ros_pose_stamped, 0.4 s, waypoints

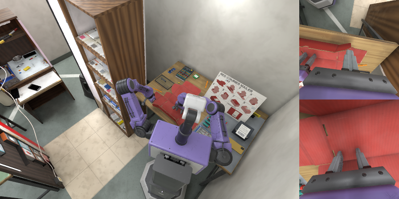R 495 69 155, 0 0 -100, 40 92 0, 41. L 439 324 249, 24 -10 -96, 39 92 1, 0. Base. Camera -334 40 1442, 54 21 -82, 37 -93 0
right_pose: {position: {x: 0.4949, y: 0.0689, z: 0.1548}, orientation: {x: 0.204, y: 0.979, z: 0.000, w: 0.002}}
right_gripper: {position: 0.0415}
left_pose: {position: {x: 0.4392, y: 0.3238, z: 0.2486}, orientation: {x: 0.200, y: 0.971, z: -0.023, w: 0.130}}
left_gripper: {position: 0.0000}
base: {forward: 0.0000, left: 0.0000, turn_left: 0.000}

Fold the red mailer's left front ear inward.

right_pose: {position: {x: 0.4937, y: 0.0694, z: 0.1448}, orientation: {x: 0.202, y: 0.979, z: -0.001, w: 0.000}}
right_gripper: {position: 0.0417}
left_pose: {position: {x: 0.4333, y: 0.3153, z: 0.1926}, orientation: {x: 0.200, y: 0.971, z: -0.023, w: 0.129}}
left_gripper: {position: 0.0005}
base: {forward: 0.0000, left: 0.0000, turn_left: -0.001}
